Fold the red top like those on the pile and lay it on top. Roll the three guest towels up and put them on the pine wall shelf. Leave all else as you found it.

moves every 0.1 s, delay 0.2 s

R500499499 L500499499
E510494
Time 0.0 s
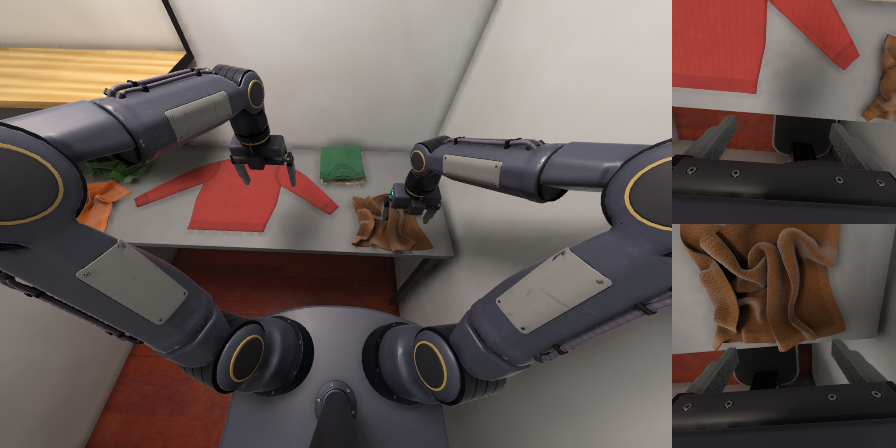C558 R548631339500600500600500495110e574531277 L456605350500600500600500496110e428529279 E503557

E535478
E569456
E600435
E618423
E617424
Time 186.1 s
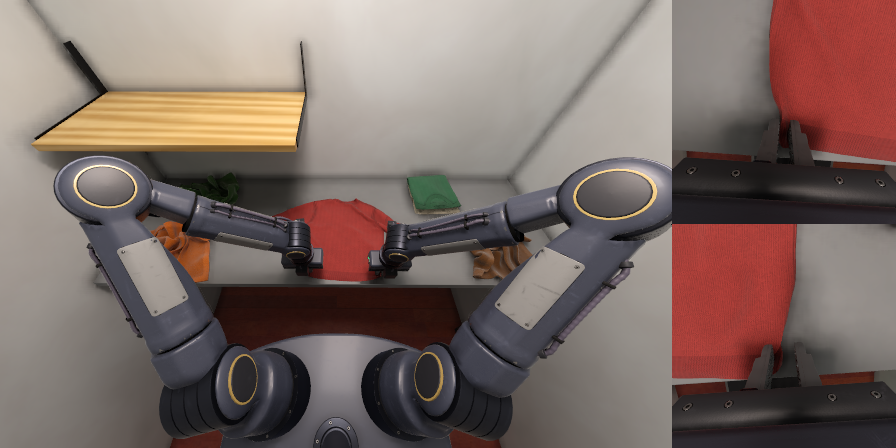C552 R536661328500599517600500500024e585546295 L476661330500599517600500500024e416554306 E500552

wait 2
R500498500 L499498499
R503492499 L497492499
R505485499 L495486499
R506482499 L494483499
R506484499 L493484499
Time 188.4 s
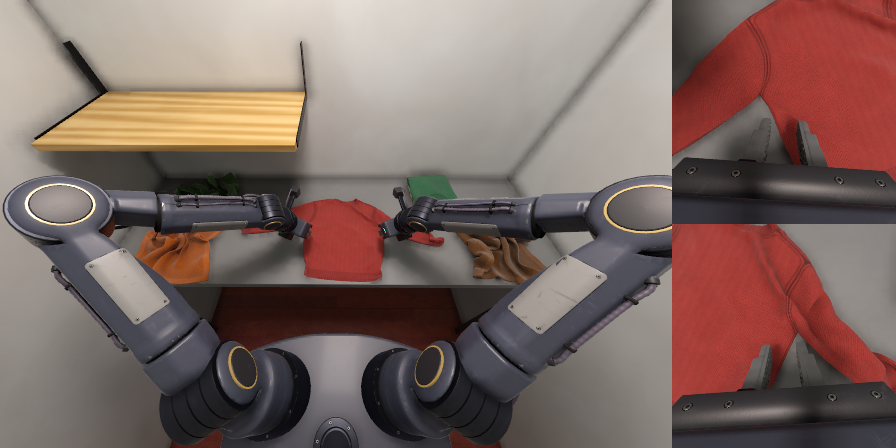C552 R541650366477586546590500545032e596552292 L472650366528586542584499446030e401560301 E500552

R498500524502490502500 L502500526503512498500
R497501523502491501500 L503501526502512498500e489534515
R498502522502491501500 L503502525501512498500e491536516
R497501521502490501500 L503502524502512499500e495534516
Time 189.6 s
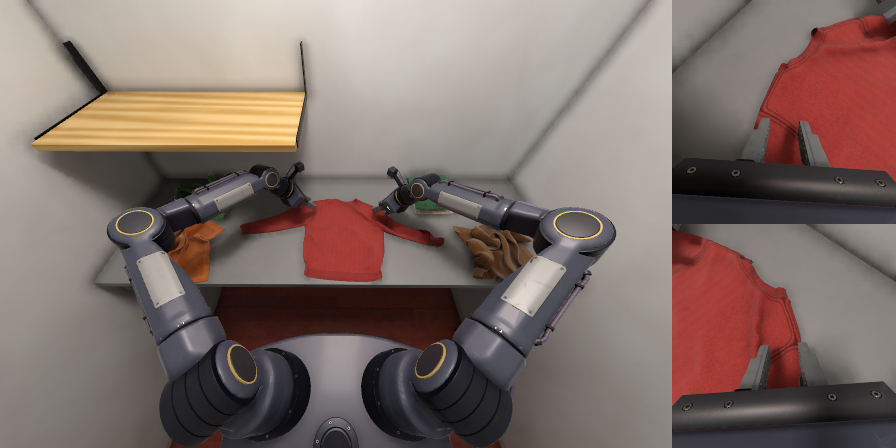C552 R536653393454580538564500577032e607586309 L477653398553580527546499411033e399597319 E500552

R496503509501495501500 L504503513501507499500
R497500503
hold
hold
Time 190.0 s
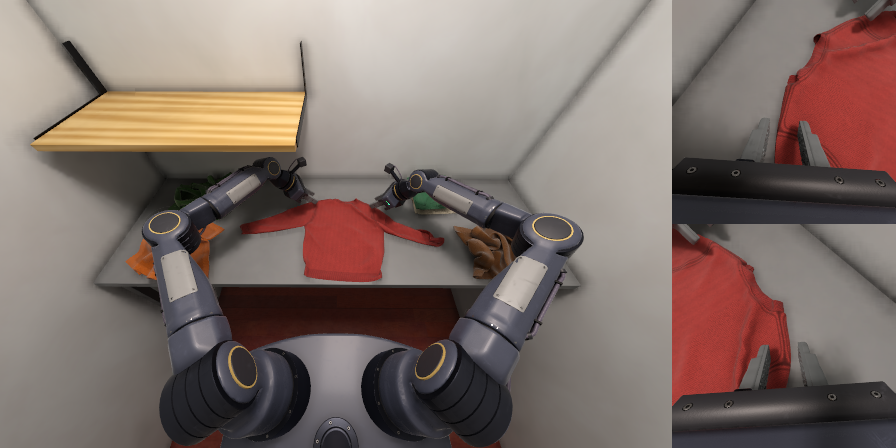C552 R535655398450579535557500582032e605592312 L478655404557579522537500407033e405602323 E500552

hold
hold
R499505499 L501505499
R498510498 L502510500
R498512498 L502512500
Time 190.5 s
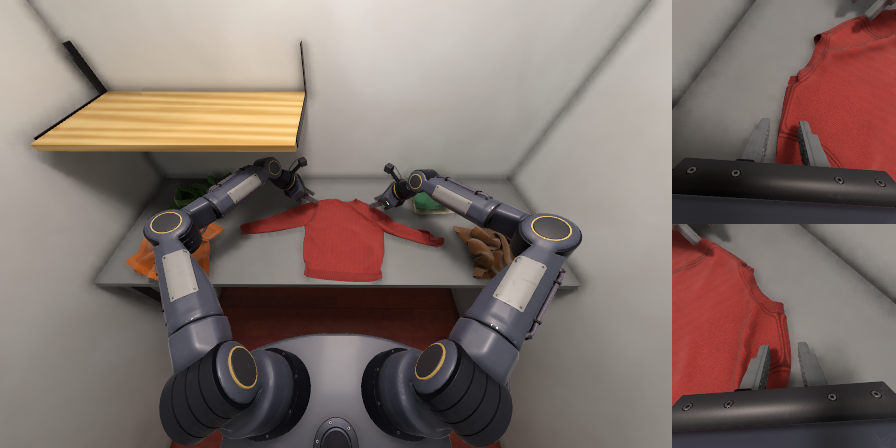C552 R535655398450579536558500582032e605592312 L478655404557579523537500407033e405603323 E500552

R499510499 L502509500
R499508499 L501508499
R500506499 L500507499
R500504499 L500505499
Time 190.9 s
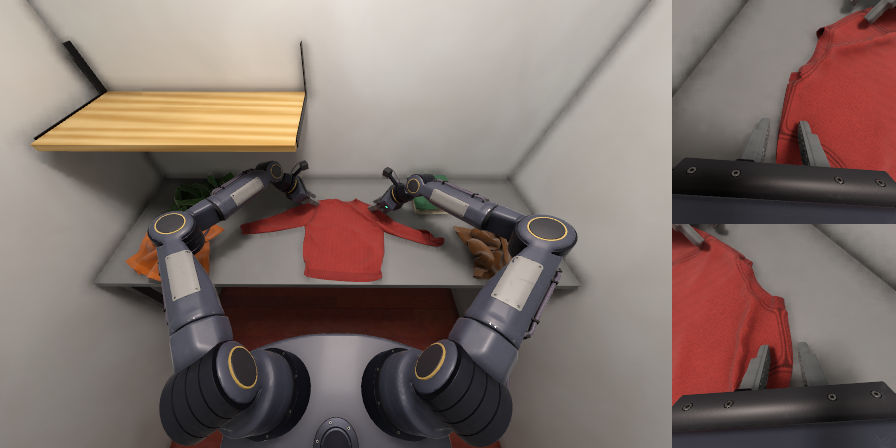C552 R534660398450579536558500582032e605595313 L479660404557579523537500407033e406605324 E500552

R500503499 L500503499
R500503499
hold
hold
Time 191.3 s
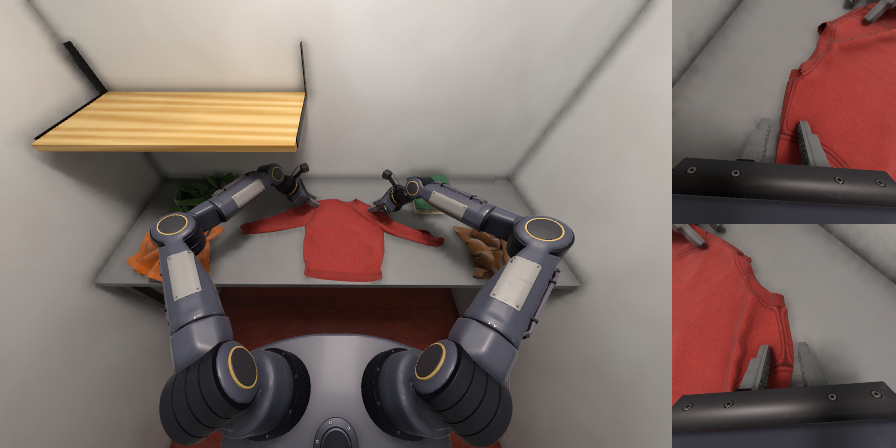C552 R534661398449578536558500582032e605595313 L479661405557579523537500407033e406606324 E500552

R500503499500499499493 L500502499500500500493
Le500506500
R500503498 L500502498
hold
hold
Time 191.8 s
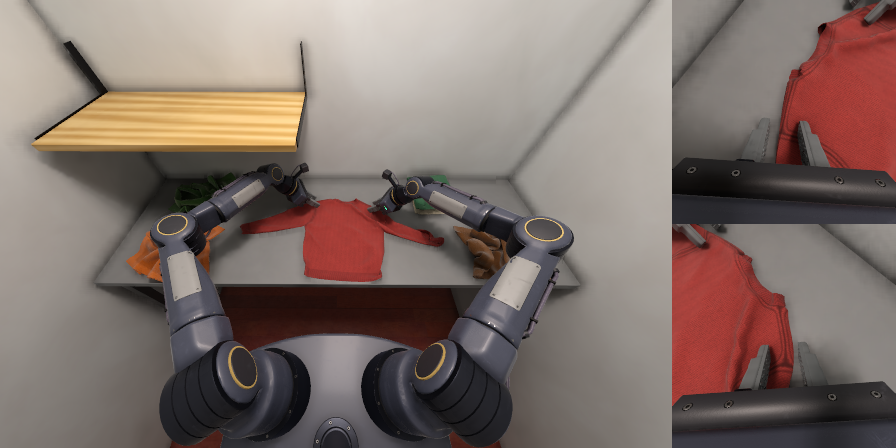C552 R534661398449579535557500582026e605595313 L479661405557579523537500407033e405607324 E500552

R500503499
R500503499499501499494 L499502499500500501494
hold
R501502499500500499493 L500502499500500501492
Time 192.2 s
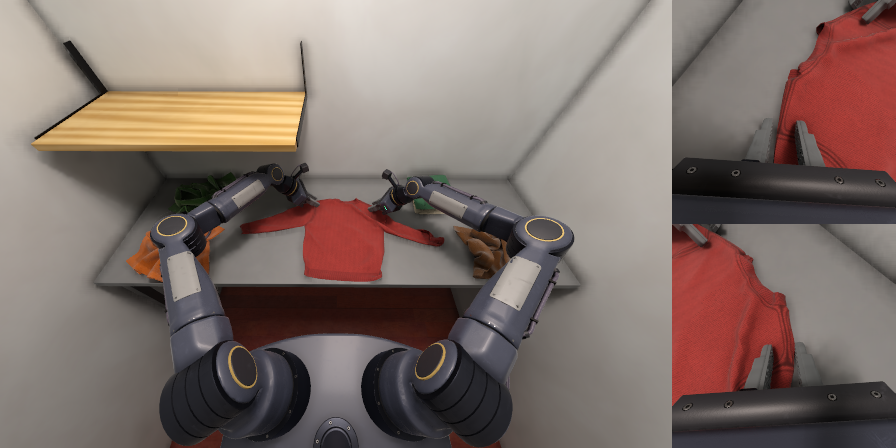C552 R534661398449578536557500582020e605595313 L479661404558579523537500407021e405607324 E500552

R500502498
hold
hold
hold
